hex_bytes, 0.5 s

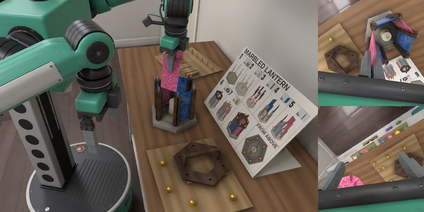R -122 418 437, 0 100 0, 18 0 98, 110. L 44 459 784, -6 100 3, 44 0 90, 2. Base. Camera 740, 1 63 78, 100 -1 0

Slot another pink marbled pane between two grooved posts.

80080080080080080000082180889C800800800FF6800800800
